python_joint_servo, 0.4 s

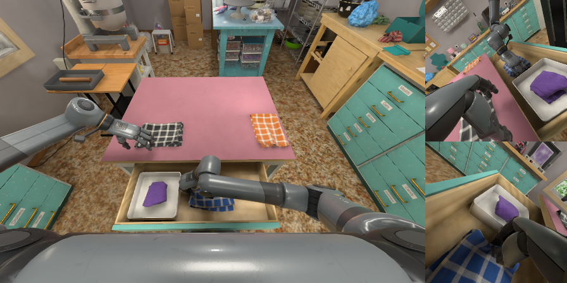R joints 27 27 -74 112 38 -59 -10, 323 96 31, 0 -9 -100, -1 100 -9, 0, tips 18 45 120, 25 60 125, 6 60 124, -13 53 121. L joints 25 82 -46 86 -51 69 82, 466 321 182, -1 -6 -100, -1 100 -6, 82, tips 17 2 124, 28 -96 125, 6 -96 125, -17 -96 121. Torso joints 635. Base. Head 0 54. Camera 123 0 696, 58 0 -81, 0 -100 0
right.servo_j([0.468, 0.473, -1.286, 1.950, 0.660, -1.035, -0.173])
right.gripper.move(0.000)
right.move_thumb(0.018, 0.045, 0.120)
right.move_index(0.025, 0.060, 0.125)
right.move_middle(0.006, 0.060, 0.124)
right.move_ring(-0.013, 0.053, 0.121)
left.servo_j([0.444, 1.439, -0.799, 1.503, -0.886, 1.198, 1.438])
left.gripper.move(0.082)
left.move_thumb(0.017, 0.002, 0.124)
left.move_index(0.028, -0.096, 0.125)
left.move_middle(0.006, -0.096, 0.125)
left.move_ring(-0.017, -0.096, 0.121)
torso.move(0.635)
base.move(0.000, 0.000, 0.000)
head.move(-0.001, 0.949)

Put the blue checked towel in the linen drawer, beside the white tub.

right.servo_j([0.467, 0.471, -1.288, 1.947, 0.658, -1.032, -0.174])
right.gripper.move(0.011)
right.move_thumb(0.017, 0.033, 0.123)
right.move_index(0.025, 0.061, 0.125)
right.move_middle(0.006, 0.060, 0.125)
right.move_ring(-0.014, 0.061, 0.121)
left.move_thumb(0.017, 0.003, 0.124)
left.move_index(0.028, -0.097, 0.125)
left.move_middle(0.006, -0.096, 0.124)
head.move(-0.001, 0.946)
